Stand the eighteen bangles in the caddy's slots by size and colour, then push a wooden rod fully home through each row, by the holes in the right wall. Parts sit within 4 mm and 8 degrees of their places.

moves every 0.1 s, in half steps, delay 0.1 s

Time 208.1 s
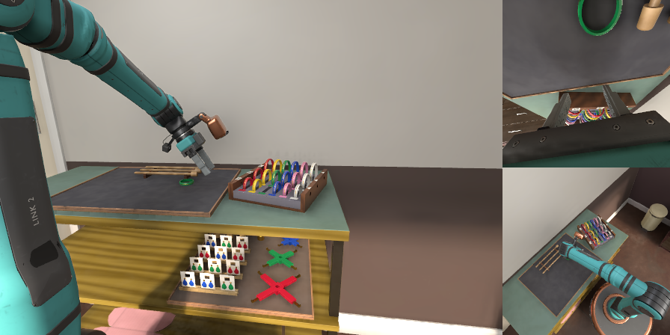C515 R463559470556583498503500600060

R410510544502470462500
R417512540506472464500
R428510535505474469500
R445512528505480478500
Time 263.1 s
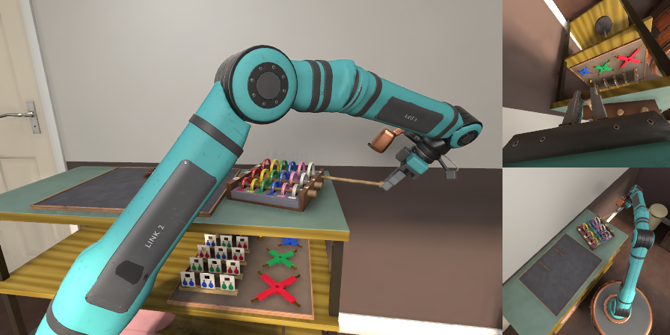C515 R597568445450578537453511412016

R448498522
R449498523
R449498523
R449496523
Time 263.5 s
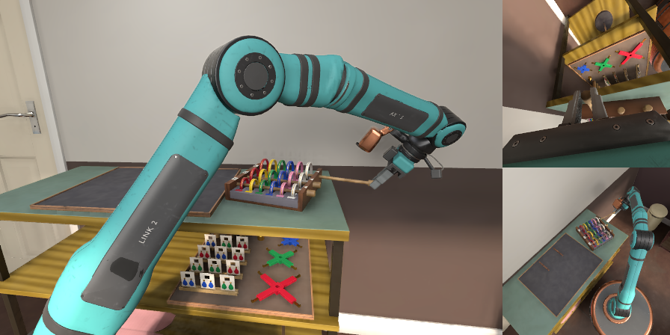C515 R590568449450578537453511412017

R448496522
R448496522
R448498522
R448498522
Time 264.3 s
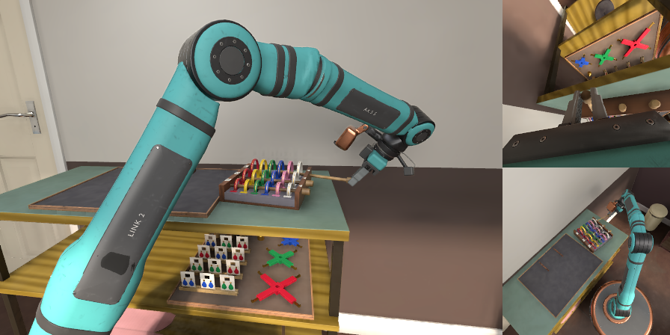C515 R576568457451578538452511413017

R450498521500496500500
R454498519
R456496518
R459496517500500500500
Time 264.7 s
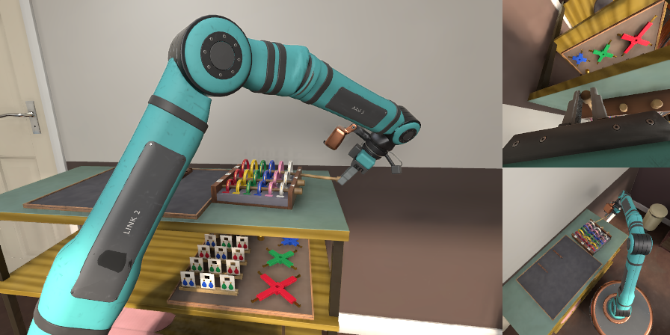C515 R569568460450579536455511412017

R465496514
R469498510
R474498510
hold
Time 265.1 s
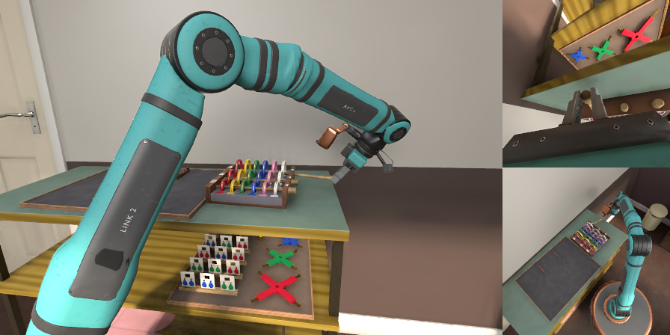C515 R564568462450579535455511411017

R486496504500504500500
hold
hold
hold
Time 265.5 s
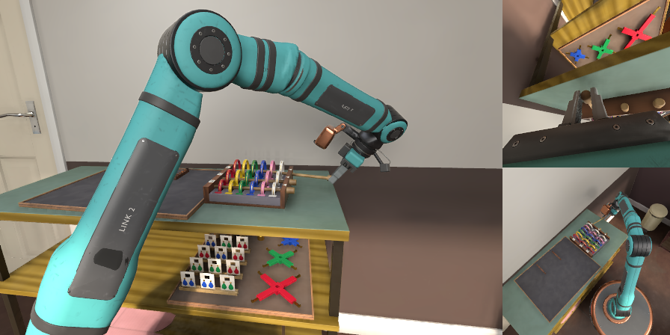C515 R563568463450579535455511411017

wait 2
R495498504501498502500
R499498507501492502500
R504498514501486502500
R508498516501480502500
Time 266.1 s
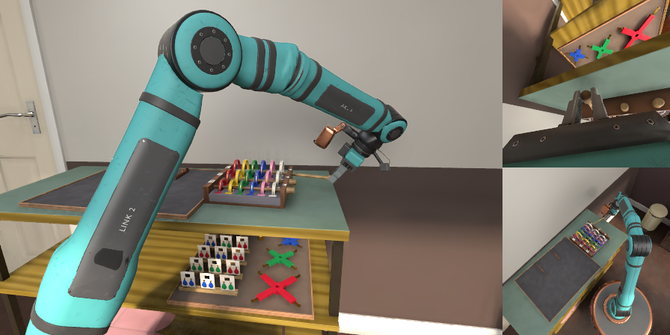C515 R563568463449579534456511411017

R507498521501478502500
R507498521501476502500
R507496519501478502500
R504496518502480499500
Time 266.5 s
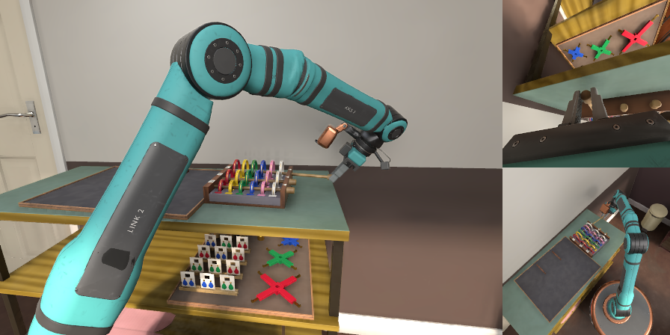C515 R564568466445578528467510406017

R504496514501484502500
R502496510502488499500
hold
hold
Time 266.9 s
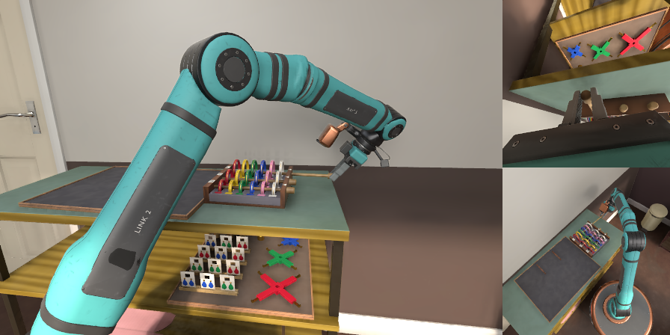C515 R565568469442578523476511404017

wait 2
R497496499
R495496503
R491496504500498500500
R486496504
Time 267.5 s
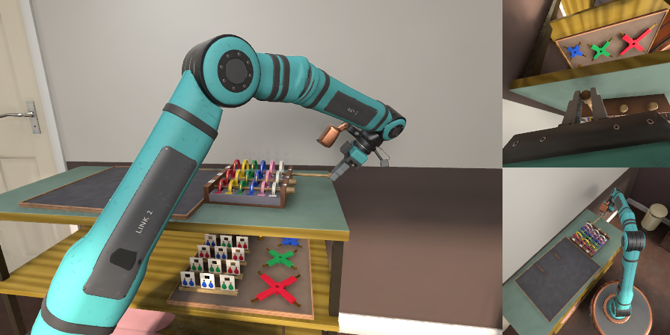C515 R565568470442578523477511403017

R482498504
R479496503500500500500
R479496503
R479498503
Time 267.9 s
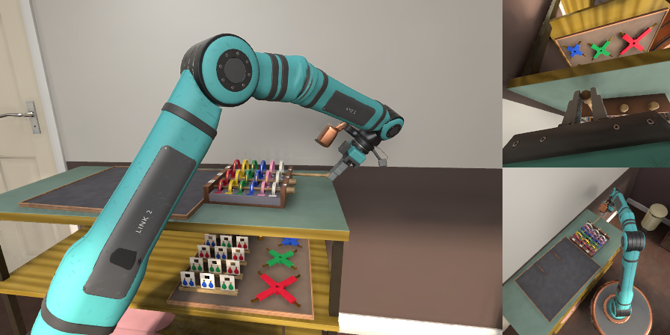C515 R564568470442578522478511403017

R479498503
R478498504
R478498504
R478498504
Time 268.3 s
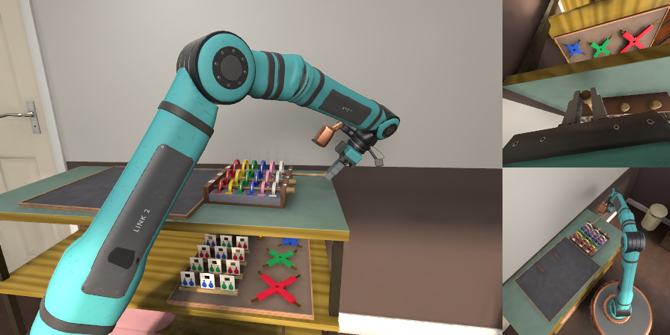C515 R561568471442578522478511403017

R479498503
R479496503
R479496503
R479496503
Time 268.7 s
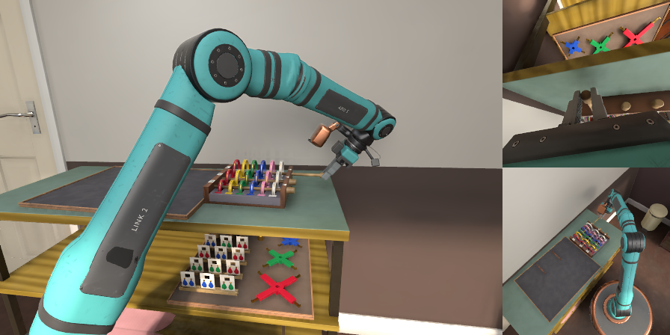C515 R559568472442578522478511403017

R479498503
R479498503
R479498503
R479498503
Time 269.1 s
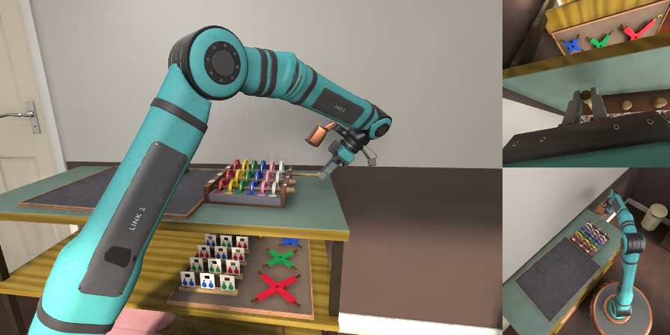C515 R556568472442579522478511403017

R479498503
R479498503
R479498503
R479498503
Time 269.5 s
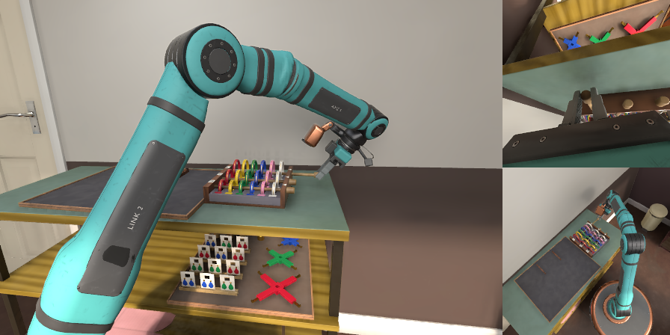C515 R554568473442578522478511403017

R479498503
R479496503
R479496503
R479496503
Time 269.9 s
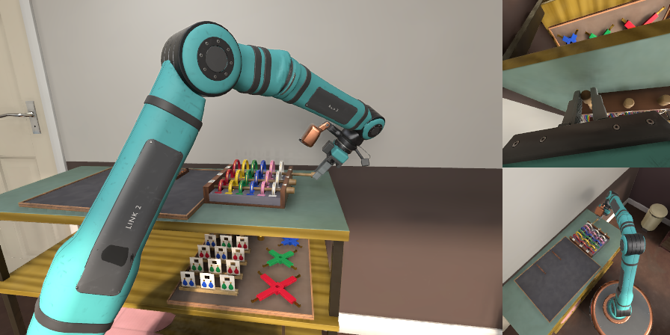C515 R552568473442578522478511403017

R479498503
R479498503500500500500
R479498503
R479498503
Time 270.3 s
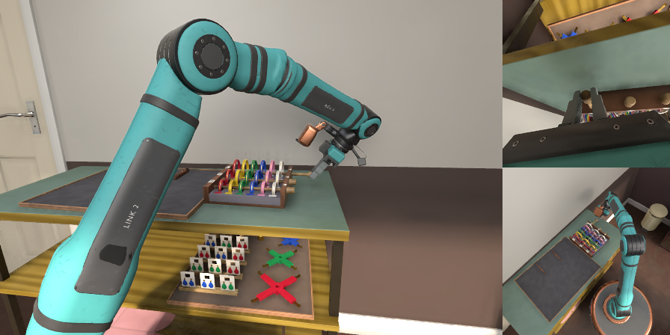C515 R549567474442579522478511403017

R479498503
R479498503
R479498503
R479498503
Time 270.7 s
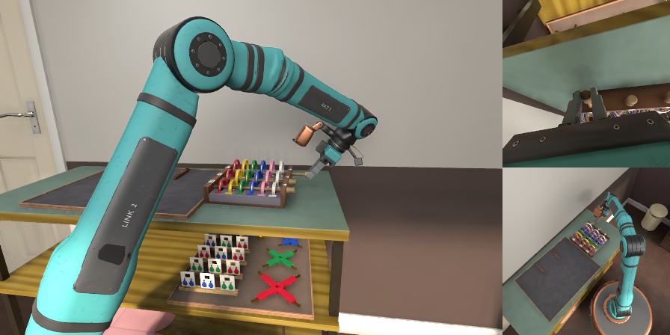C515 R547568474442579522478511403017

R479498503
R479498503
R479498503
R478498504
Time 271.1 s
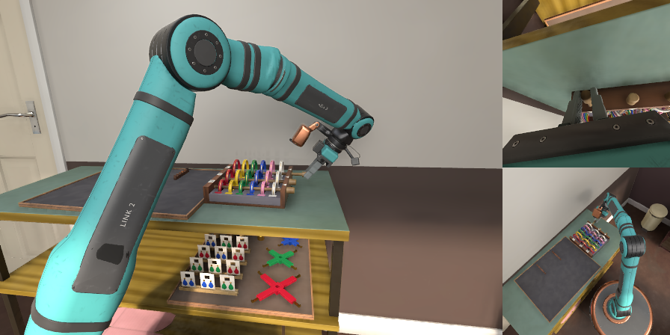C515 R545567475442579522478511403017

R478498504
R479498503
R479498503
R479498503500502500500
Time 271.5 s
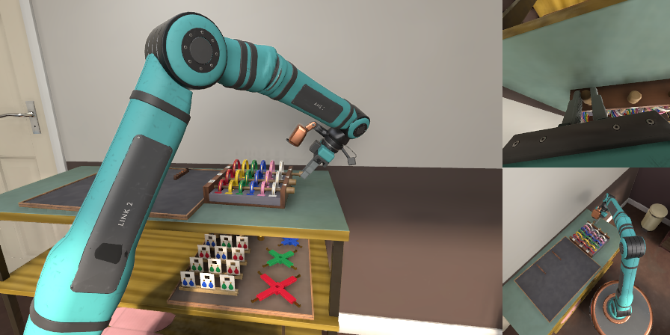C515 R542567475442579522478511403017

R479498503
R483498501
hold
hold
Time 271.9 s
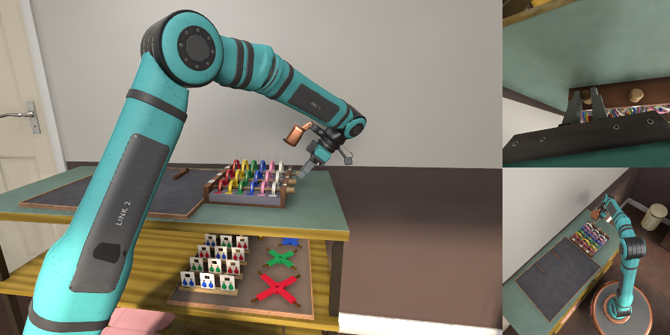C515 R540568476443579522477511403017

hold
hold
R491498500500498500500
R487498501
R482498504
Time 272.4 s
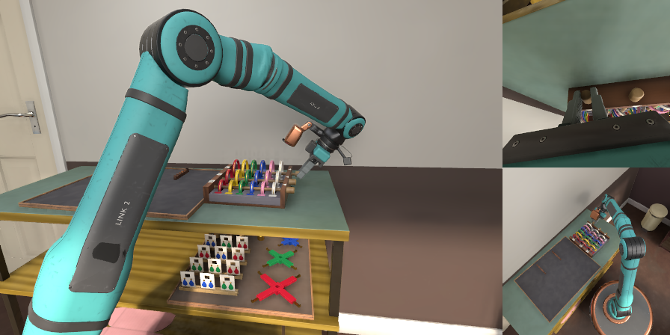C515 R539568476443579522478511403017

R479498503500498500500
R479498503
R479498503
R481498502
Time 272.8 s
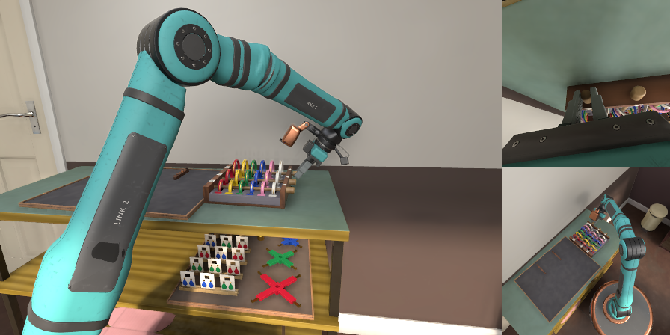C515 R537568477443579521479511403017

R483498501
hold
hold
R499496498
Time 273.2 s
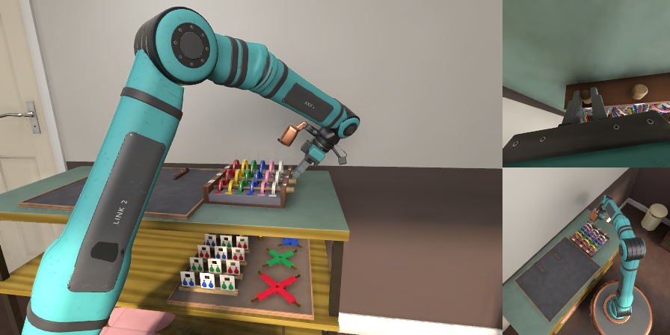C515 R536568477443579521479511403017

hold
hold
hold
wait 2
R497496499500500500512
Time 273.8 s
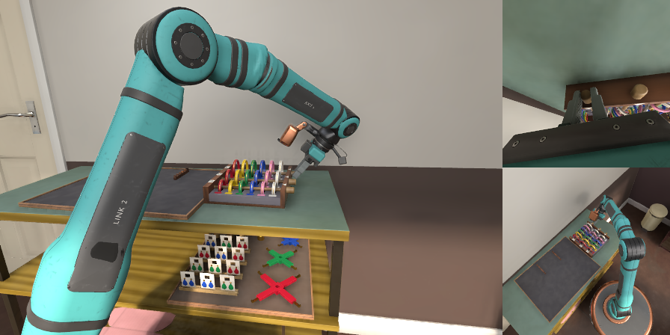C515 R536568477443579521479510403017

R499494498
R505480497499500498500
R515462493500500496500
R517434490498502490500
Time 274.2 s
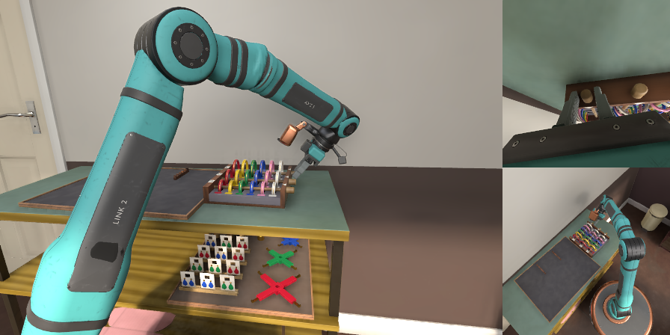C515 R536567477443579521479510403029

R509412487495502485540
R475404483493502479540
R435410484492502477539
R396434484491502476500
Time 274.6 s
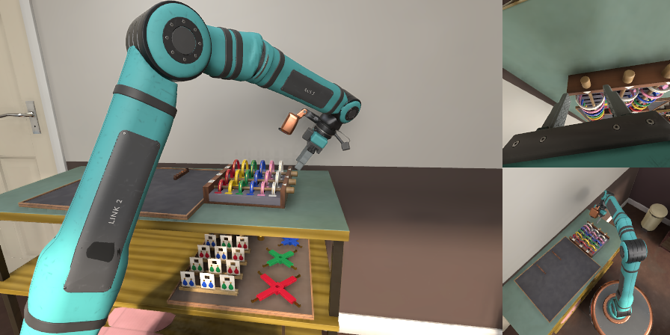C515 R538556476448583519479509403069

R375458487491502476500
R363480490491502476500
R360492492491502476500
R357496491491502476500
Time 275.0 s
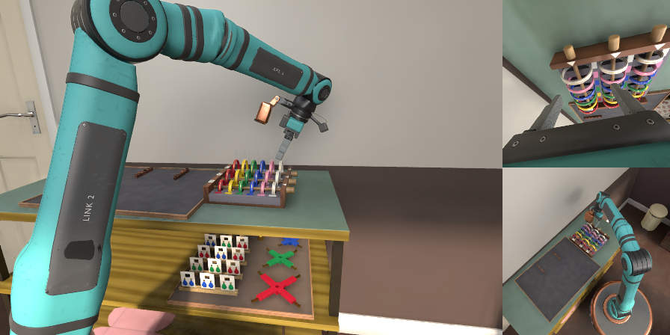C515 R520548474460590515479507403089

R357498491491502476500
R357498491491502476500
R358500493492502477500
R360506492492502477500
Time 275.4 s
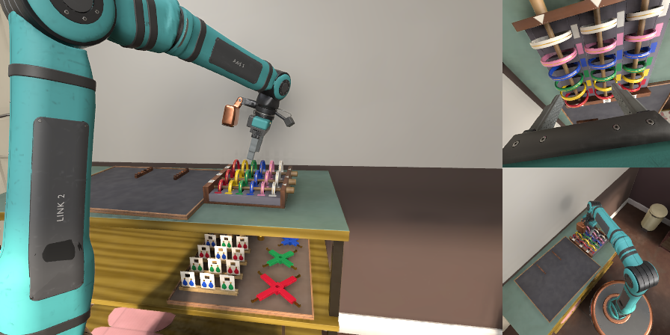C515 R498548473473596511478505402089

R362516493492500477500
R369536492491500476500
R378556492491500476500
R404574493492500477500
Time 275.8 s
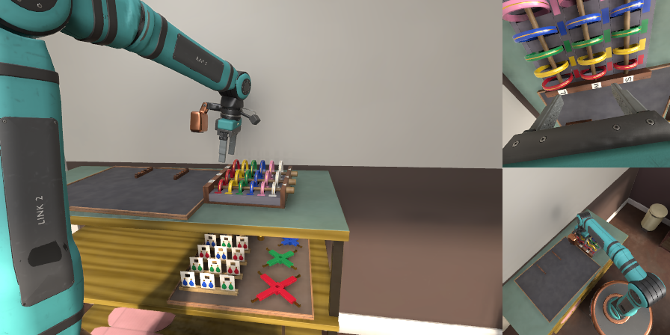C515 R476550473486599506478503402089

R431582494493500481500
R461576496496500486500
R479562498498500490500
R491538500
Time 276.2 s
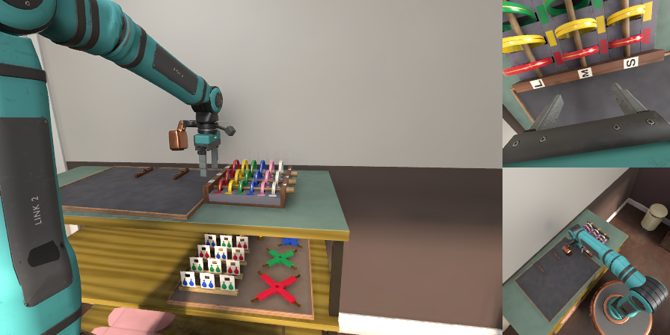C515 R463563472498600501478501402089

hold
hold
hold
hold
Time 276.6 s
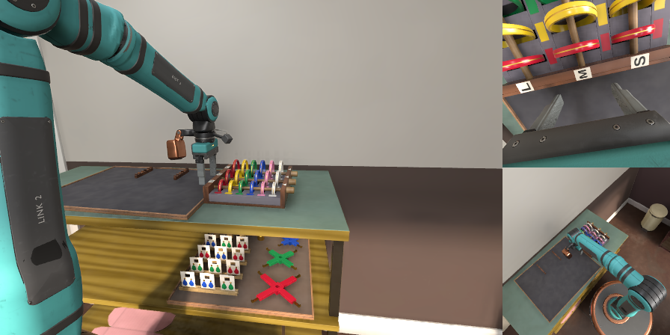C515 R462568472500600501478501402089

R505504496
R508514494498500501500
R512520492
R513522494
R513518494
